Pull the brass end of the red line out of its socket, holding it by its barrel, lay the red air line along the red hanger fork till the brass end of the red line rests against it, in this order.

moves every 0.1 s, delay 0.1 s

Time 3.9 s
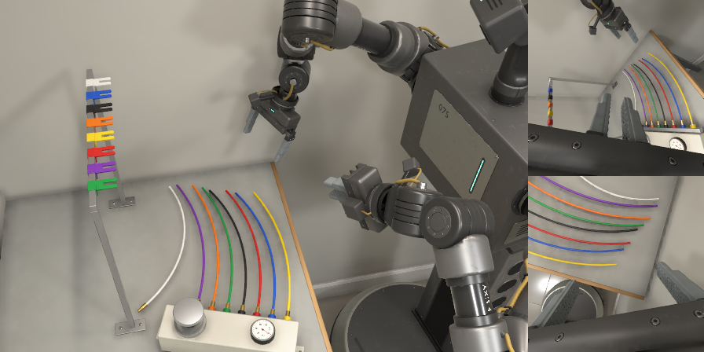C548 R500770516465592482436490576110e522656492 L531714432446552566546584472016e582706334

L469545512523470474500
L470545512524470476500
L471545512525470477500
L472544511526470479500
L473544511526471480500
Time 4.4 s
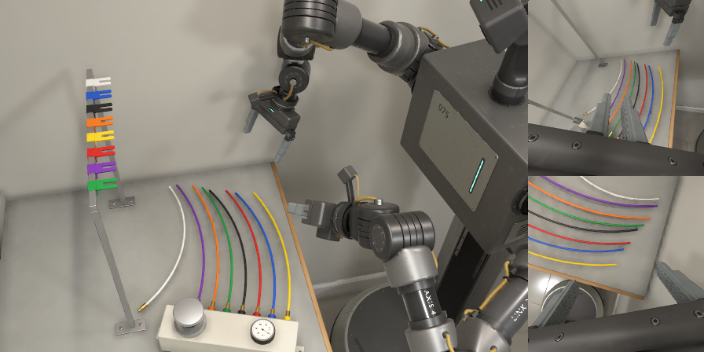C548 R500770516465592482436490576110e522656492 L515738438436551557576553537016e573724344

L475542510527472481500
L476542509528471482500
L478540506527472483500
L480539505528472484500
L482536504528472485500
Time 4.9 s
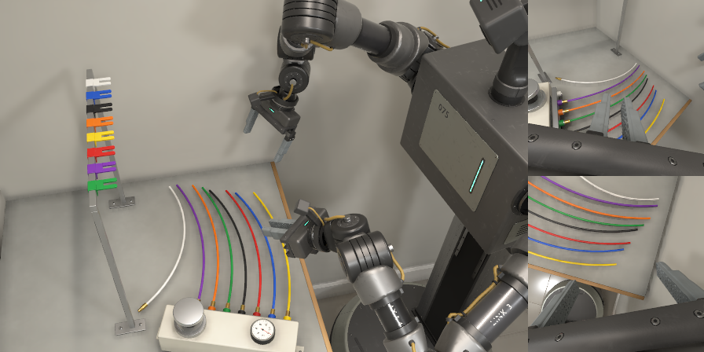C548 R500770516465592482436490576110e522656492 L502761442425548545548494587016e574754357

L485536502528472486500e521552529
L487533499528472487500e525550529
L489532496528471487500e526545528
L492528493527471488500
L495525491527471489500
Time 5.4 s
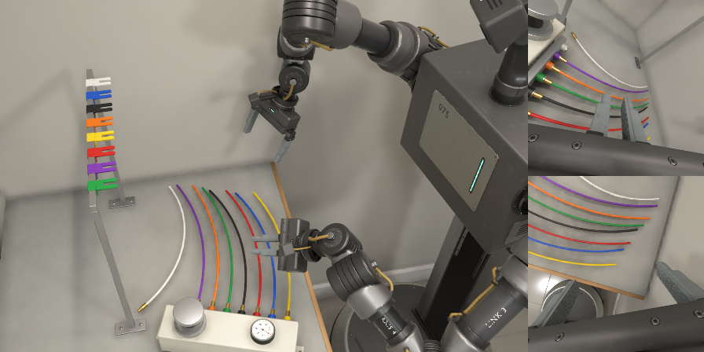C548 R500770516465592482436490576110e522656492 L495778442418549529496444583016e585777371

L499522488527470489500
L502519484526469490500e519520515
L505515482524471491500e513511506
L507511482521473492500
L508507482518476493500
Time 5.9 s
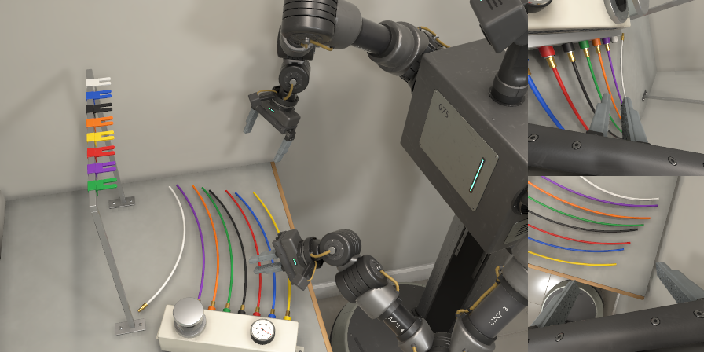C548 R500770516465592482436490576110e522656492 L497787435417554509452420537016e594787379

L508505484514480494500
L507503487511485496500
L505501490508489497500
L503500493505493498500
hold
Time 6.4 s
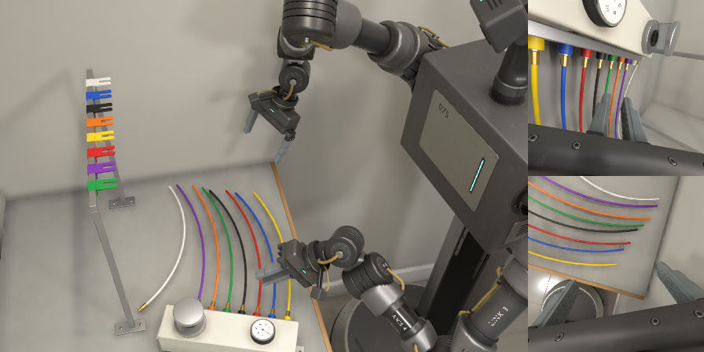C548 R500770516465592482436490576110e522656492 L500789429420560499440420508016e594786378

L500500499500499500500
hold
hold
L502505496499500495500
L503512491499501490500
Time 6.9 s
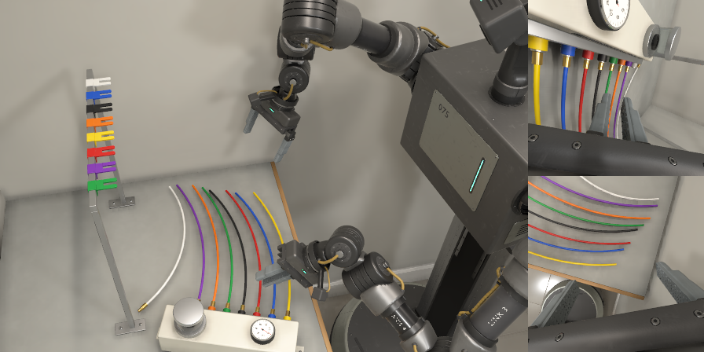C548 R500770516465592482436490576110e522656492 L500789428420560498440420508016e593785377

L504519488499502485500
L503521486499502483500
L501524487499501482500
L499524490499501484500
L496522493499501489500
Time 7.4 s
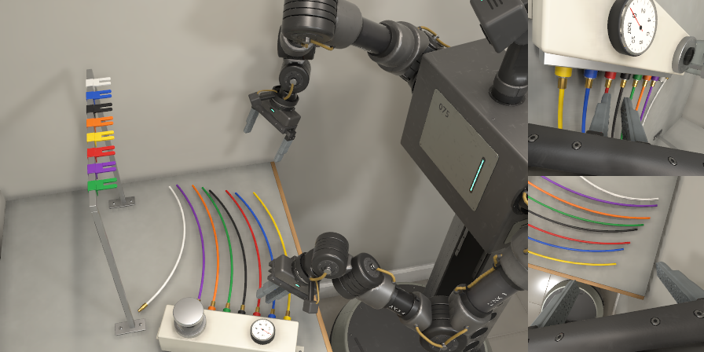C548 R500770516465592482436490576110e522656492 L501800422441581500419442511016e599795407

L494519495
L493514498
L494511499
L495508500500500500500
L496506500
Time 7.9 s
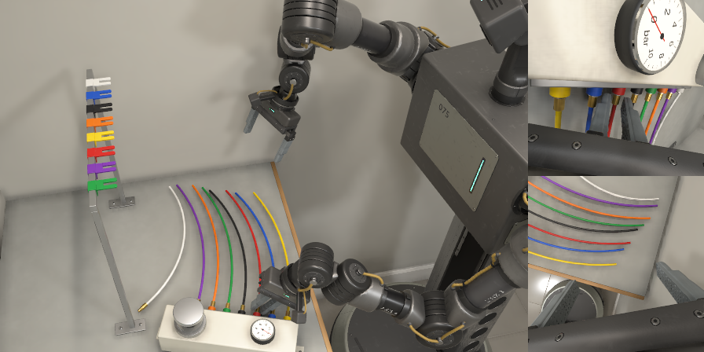C548 R500770516465592482436490576110e522656492 L498807420445584500417445511016e598795408

hold
hold
hold
L500500500500500500484
L500500500
hold
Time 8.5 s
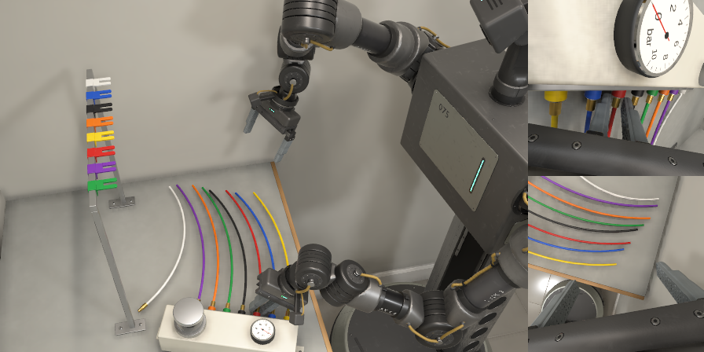C548 R500770516465592482436490576110e522656492 L498809421445584500417446511010e597795408

hold
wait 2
L500499501499500498500
L501499503499500496500
L501500503499500490500
L501500503498501485500
